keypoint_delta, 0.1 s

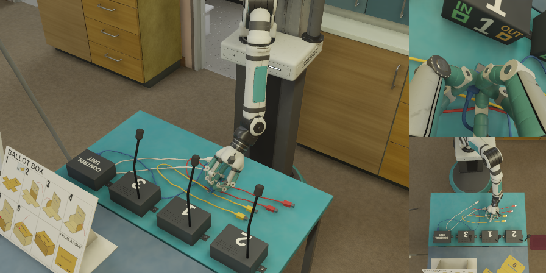R 22 1209 1231, -54 70 -47, -44 24 87, 9, tips 0 -12 139, 7 -3 137, 7 8 139, -4 15 141, -13 -11 141. Base. Camera 2053, 0 63 78, 100 1 0

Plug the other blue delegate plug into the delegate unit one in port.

R493517474520500489523496469t500505497i494502495m493491492r504486491l514512490 B500500500
